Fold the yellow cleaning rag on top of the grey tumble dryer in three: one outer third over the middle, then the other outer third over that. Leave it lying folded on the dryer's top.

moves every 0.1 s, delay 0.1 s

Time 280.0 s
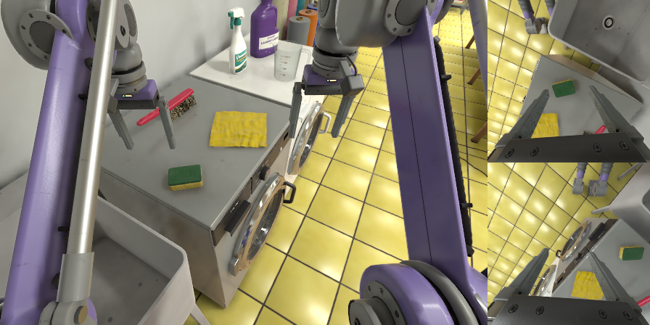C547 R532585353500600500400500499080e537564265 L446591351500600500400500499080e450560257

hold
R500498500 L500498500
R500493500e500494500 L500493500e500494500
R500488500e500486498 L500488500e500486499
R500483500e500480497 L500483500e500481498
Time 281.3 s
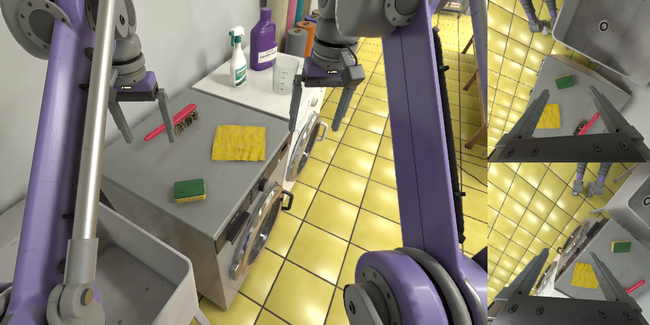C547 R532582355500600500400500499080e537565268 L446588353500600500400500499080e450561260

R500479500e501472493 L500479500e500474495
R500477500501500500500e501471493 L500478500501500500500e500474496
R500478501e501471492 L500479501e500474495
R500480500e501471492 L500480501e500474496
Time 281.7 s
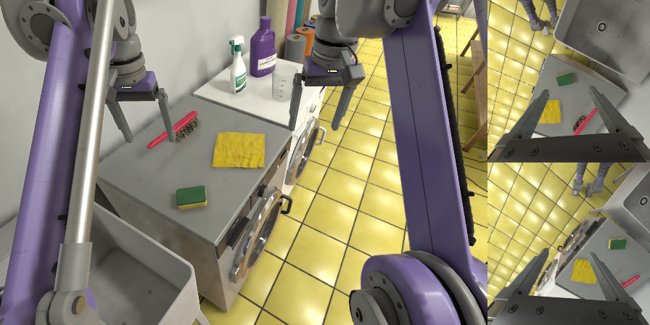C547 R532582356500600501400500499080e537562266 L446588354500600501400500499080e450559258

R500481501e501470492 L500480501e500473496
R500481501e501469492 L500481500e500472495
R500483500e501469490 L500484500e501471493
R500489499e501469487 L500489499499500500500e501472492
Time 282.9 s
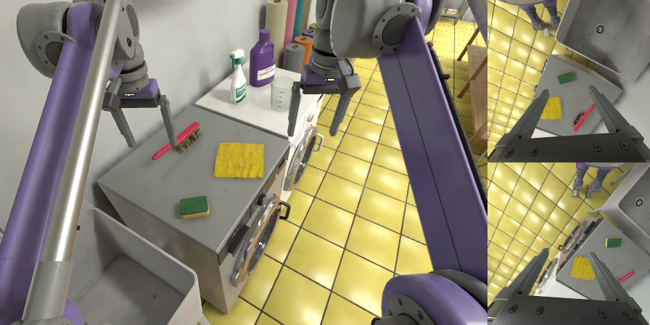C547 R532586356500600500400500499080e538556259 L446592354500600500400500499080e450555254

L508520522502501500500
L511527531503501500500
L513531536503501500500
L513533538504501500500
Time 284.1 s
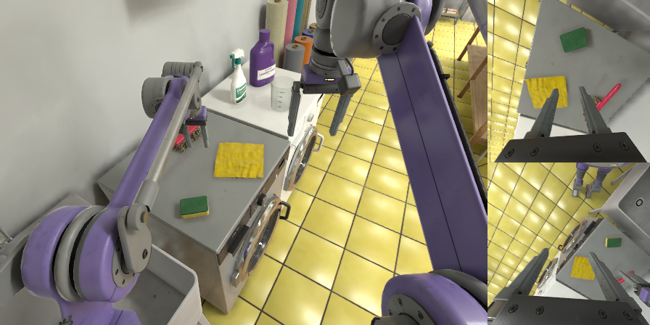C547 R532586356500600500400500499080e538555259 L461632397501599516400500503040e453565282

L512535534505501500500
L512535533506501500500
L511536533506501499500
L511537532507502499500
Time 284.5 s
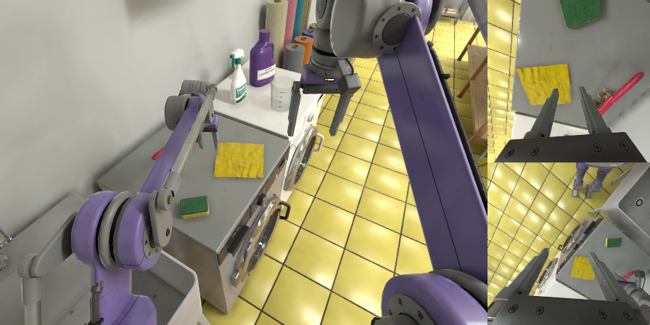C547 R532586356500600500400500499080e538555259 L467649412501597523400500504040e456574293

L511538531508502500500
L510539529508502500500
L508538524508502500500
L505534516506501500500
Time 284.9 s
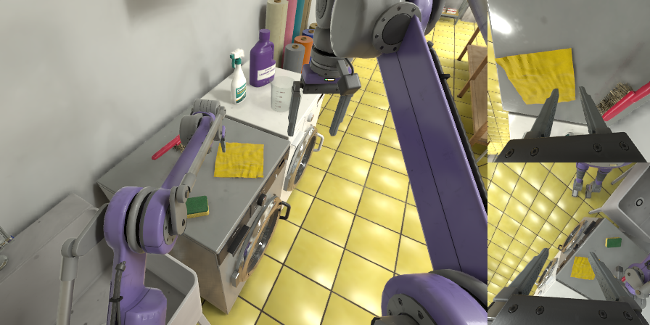C547 R532586356500600500400500499080e538555259 L471666425503594534400500507040e458584303

L503525509504500500500
L501512503
hold
L500499500
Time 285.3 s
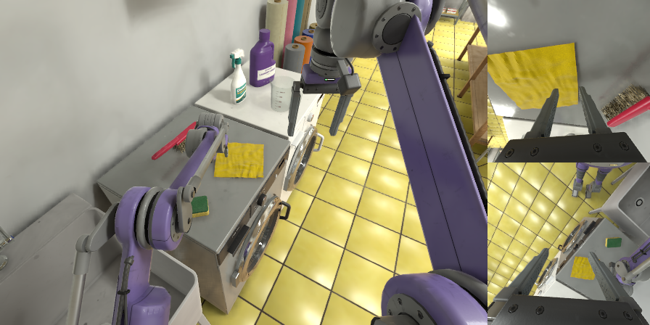C547 R532586356500600500400500499080e538555259 L473675429503592539400500508040e459588306

hold
L499503501
L498510502503500499500
L497516502505500499500
L497520502505500500500
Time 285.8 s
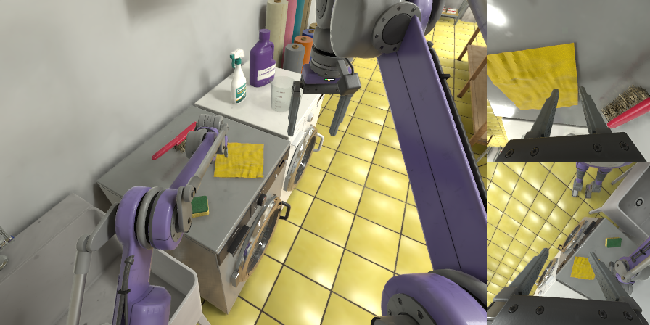C547 R532586356500600500400500499080e538555259 L472677429503591540400500508040e458588306

L498521502503500500500
L499517501
L500511500
hold
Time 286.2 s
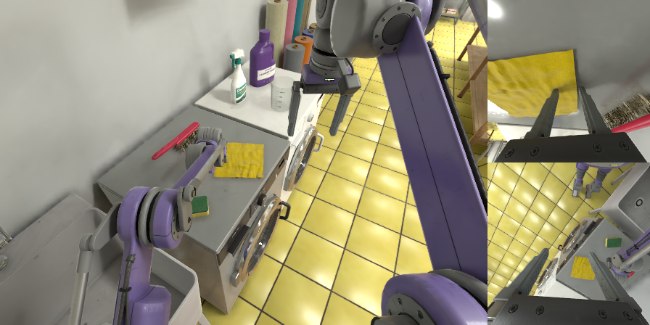C547 R532586356500600500400500499080e538555259 L471685430503589545400500508040e458590308

hold
hold
L500502500500500500496
hold
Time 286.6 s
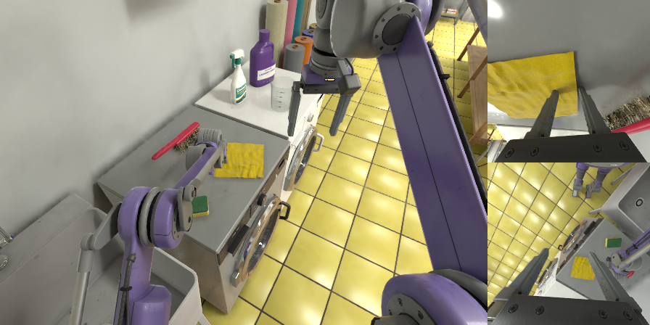C547 R532586356500600500400500499080e538555260 L471686430504589545400500507040e458591308

L500502501500500501496
L500502501499500501496
L500502501499500501496
L499502501500500501496
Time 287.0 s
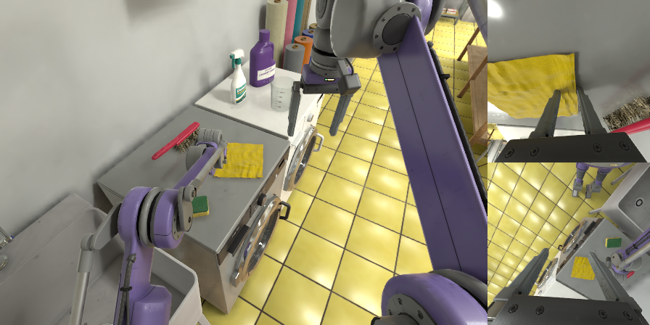C547 R532586356500600500400500499080e538555260 L472686430504589545400500507030e458591308

L499502501500500500496
L499502501500500500496
L499502501500500501496
L499502500499500501496
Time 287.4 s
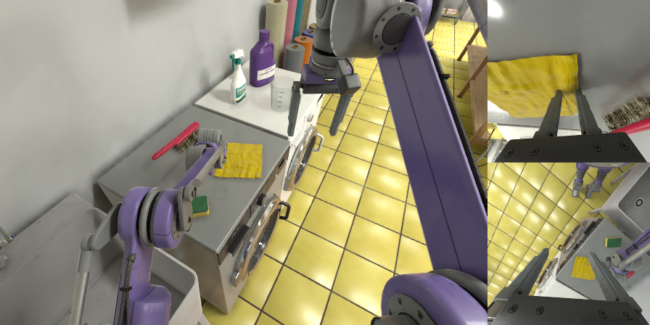C547 R532586356500600500400500499080e538555260 L472686430504589545400501507025e458590308

L500502500499500500496
L500502501500500500496
L499502501500500501496
L499502501500500501496
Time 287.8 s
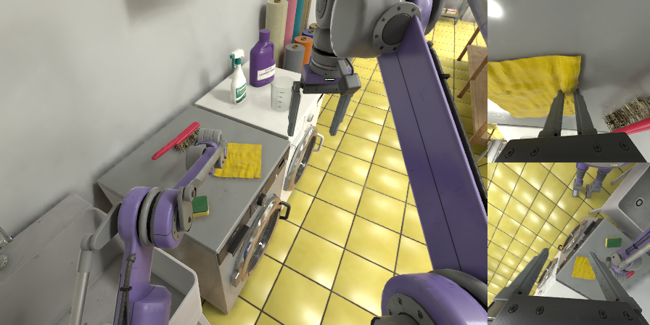C547 R532586356500600500400500499080e538555260 L472686430504589545400501507015e458591308

L500502501500500500496
L500502501499500500496
L499502500499500500497
L499502500500500501497
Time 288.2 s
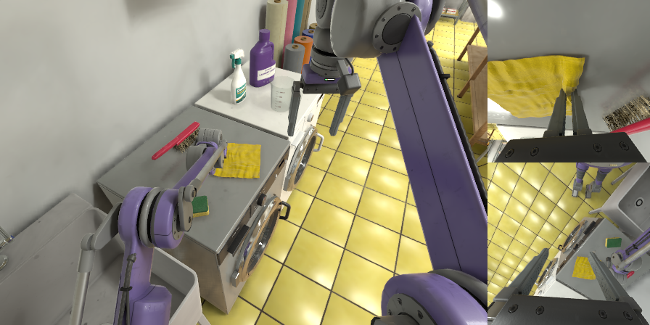C547 R532586356500600500400500499080e538555260 L472686430504589545400500508006e458591308

hold
L500502501500500500497
hold
hold
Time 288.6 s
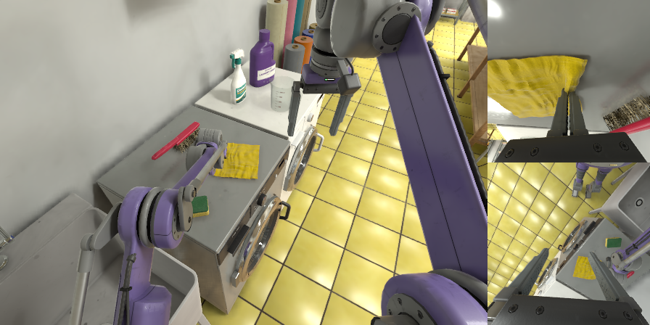C547 R532586356500600500400500499080e538555260 L471686430504589545400500507003e458590308

L500502501499500500505
hold
hold
hold
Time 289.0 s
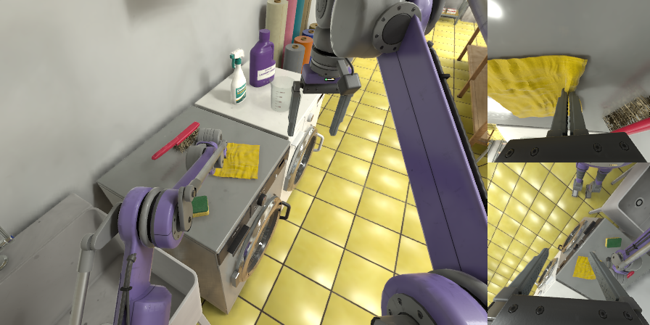C547 R532586356500600500400500499080e538555260 L471686430504589545400500507003e458591308

hold
L501494500501500508500
L503486500501500516500
L508481500501500519500
L511481499501500519500
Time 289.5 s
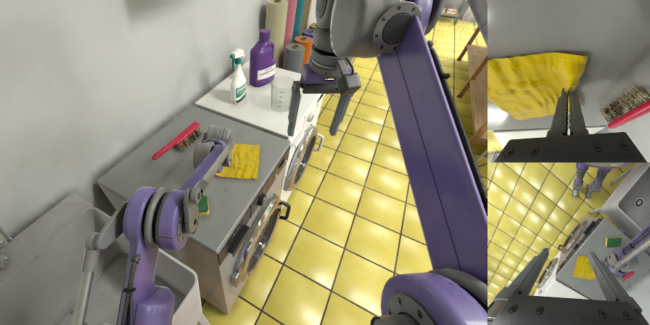C547 R532586356500600500400500499080e538556259 L473682430490588546401485508003e461590307

L514484498502500518500
L516487498502500518500
R500500500 L518491498501500519500
L519495499501500519500
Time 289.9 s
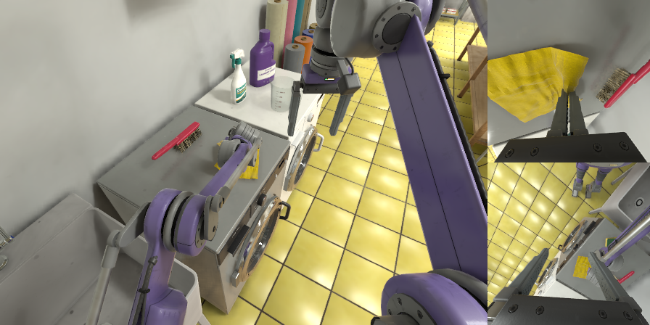C547 R532586356500600500400500499080e538555260 L479675429467581548409458507003e469591306

L519500498501500518500
L517504498501500518500
L515507498502500518500
L513510499502500518500
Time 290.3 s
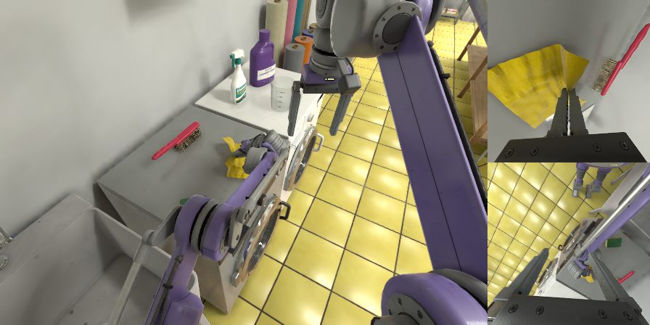C547 R532586356500600500400500499080e538555260 L487676428446568549424435506003e479599308

L510511499501500518500
L507510499501500517500
L504506499501500511500
hold
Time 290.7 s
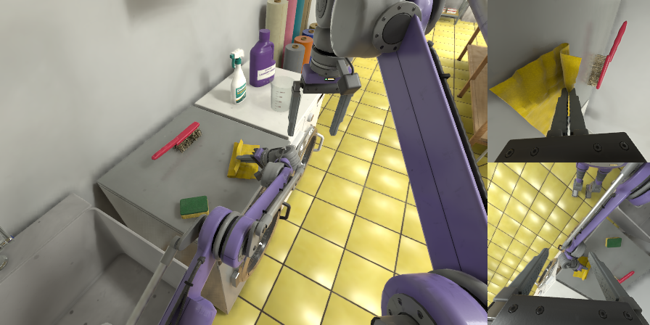C547 R532586356500600500400500499080e538555259 L491680428430551551443418505003e488613310

hold
hold
hold
L500500500500500500521
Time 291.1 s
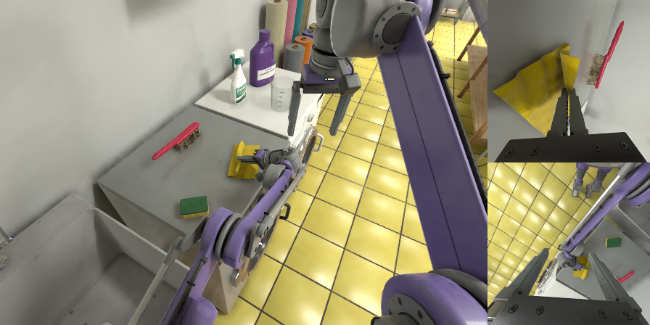C547 R532586356500600500400500499080e538555260 L491680428430550551444417504003e489615310

hold
hold
hold
hold
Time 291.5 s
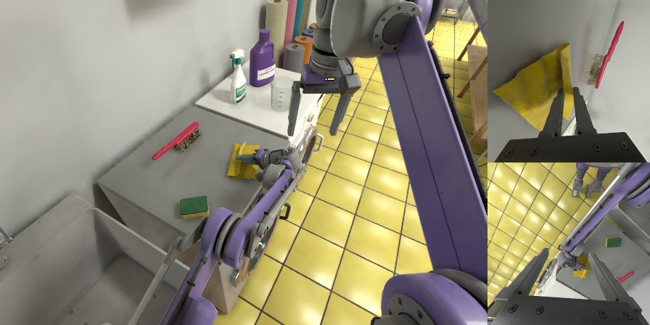C547 R532586356500600500400500499080e538555260 L491680428430550551444417504023e488615310

hold
L500500500500500498500
L503501500499500492500
L506501500499500486500
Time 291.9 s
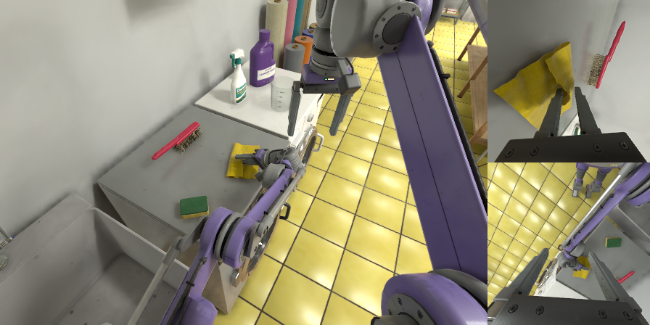C547 R532586356500600500400500499080e538555259 L491680428430551551443418504024e488614310

L509501499499500483500
L512501499499500482500
L514501501499500482500
L516500502498500482500
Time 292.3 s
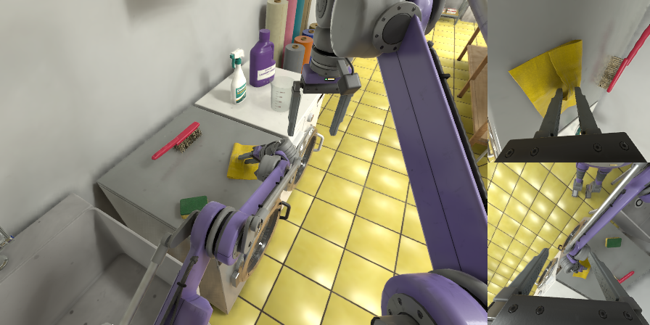C547 R532586356500600500400500499080e538555260 L496680427447568550423436506024e485607309

L517497505498500482500
L517494509499500482500
L516493512499500482500
L514493513499500481500
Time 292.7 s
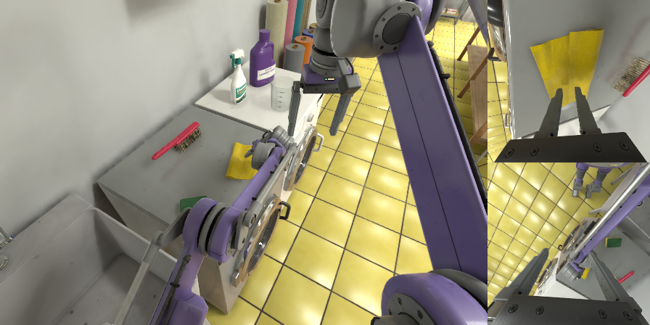C547 R532586356500600500400500499080e538555260 L503679430467582548409459507024e482603309

L512494512499500481500
L508496510499500481500
L506499507499501481500
L503500505499501483500
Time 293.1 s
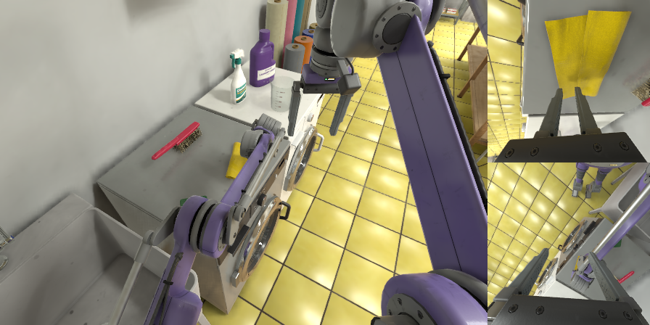C547 R532586356500600500400500499080e538555259 L508677435492589546401487507024e478603310

L502500503499500490500
hold
hold
hold
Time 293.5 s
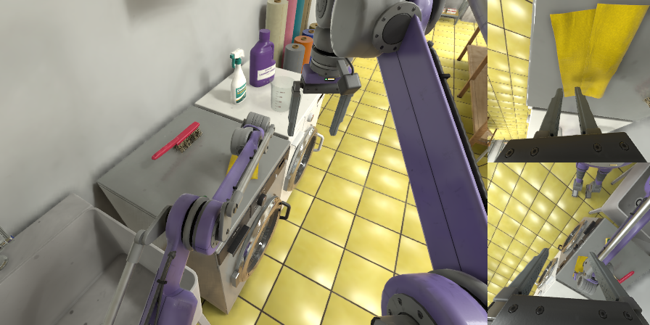C547 R532586356500600500400500499080e538555259 L509677436503589545400500507024e474602311

L500507498500501500516
L500514498500503500500
L500518499
L500518499500502500500
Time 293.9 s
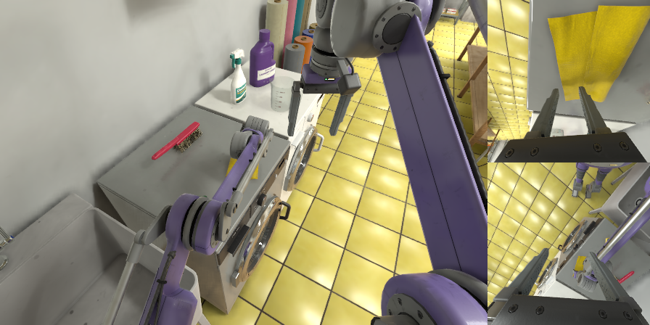C547 R532586356500600500400500499080e538555260 L509680436504589545400500509040e474602311

L500515499
L500511500
L500506500
hold
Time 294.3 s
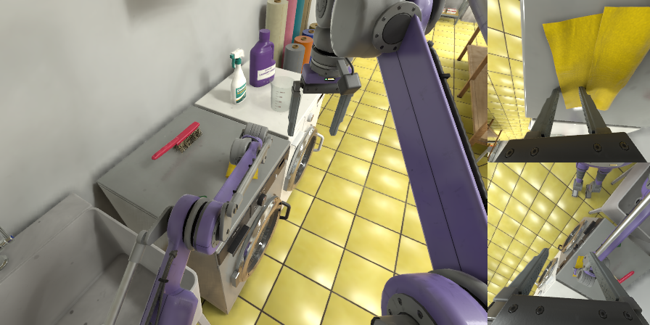C547 R532586356500600500400500499080e538556260 L509686435505589545401500511040e474604312

hold
L500503501500500500496
hold
L500503500499500499496
L500503501499500499496
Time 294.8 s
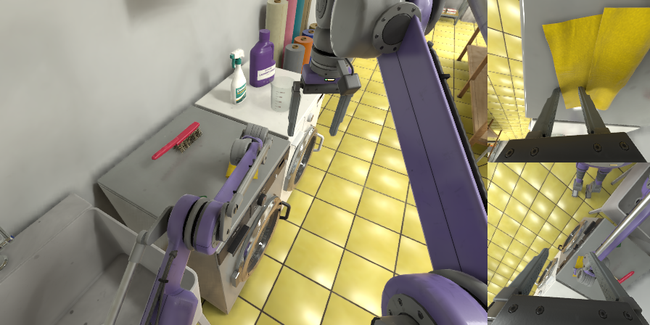C547 R532586356500600500400500499080e538555260 L509686436504589545401499511036e474604312

L500503501500500499496
L501503501500500500496
L501503501499500500496
L501503500499500499496
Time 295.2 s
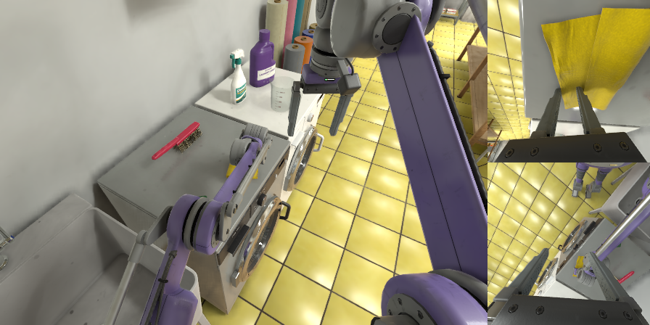C547 R532586356500600500400500499080e538555260 L509686436504589545401499511028e474604312

L501503500500500499496
L501503501500500500496
L501503501499500500496
L501503501499500499496
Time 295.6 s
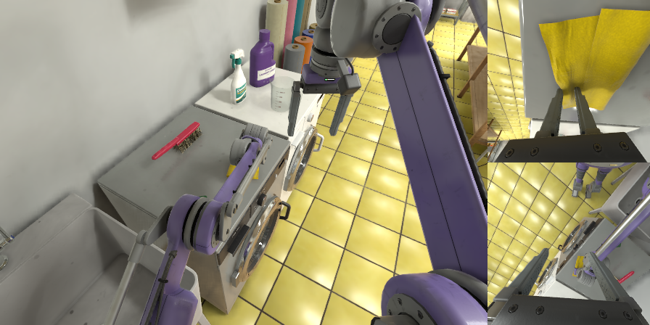C547 R532586356500600500400500499080e538555260 L509686435504589545401499511021e474604312

L501503501500500499496
L501503500500500500496
L501503500499500500496
L501503501499500499496
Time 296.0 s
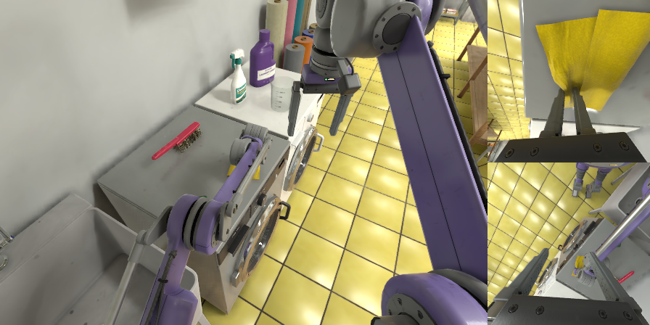C547 R532586356500600500400500499080e538555260 L509686435505589545401499511013e474604312

L501503501500500499496
L501503501500500500497
L501503500500500500497
hold
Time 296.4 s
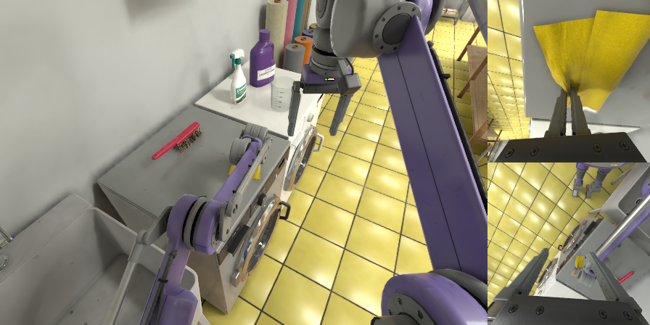C547 R532586356500600500400500499080e538556260 L509686436505589545401500511007e474604312

L501503501499500500497
hold
hold
L501503500500500500505
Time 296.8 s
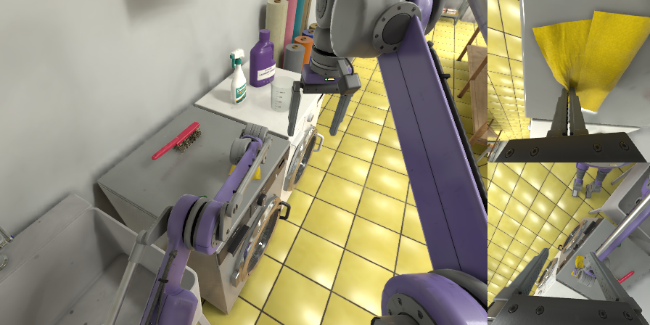C547 R532586356500600500400500499080e538555260 L509686435505589545401500511003e474604312

hold
hold
hold
hold
L499496501498500492500
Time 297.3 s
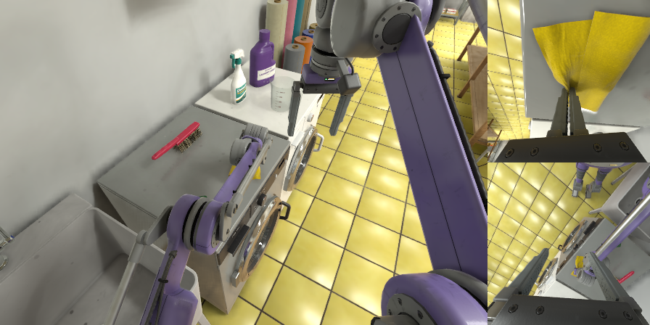C547 R532586356500600500400500499080e538555260 L509686435505589545401500511003e474604312

L498488501498500484500
L493483502498500481500
L491483501498500481500
L489485501498500482500
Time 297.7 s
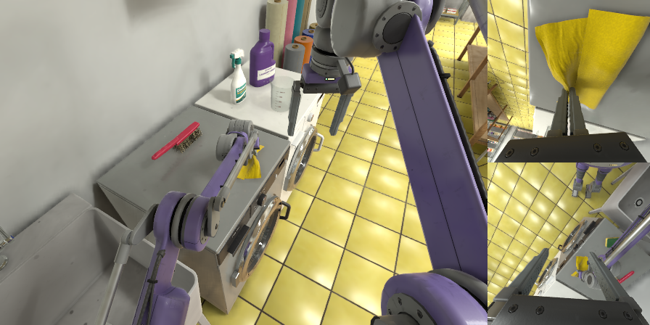C547 R532586356500600500400500499080e538556260 L507681436524587543403522510003e469600312

L487488502498500482500
L485492502498500482500
L483495502498500482500
L484499502498500481500
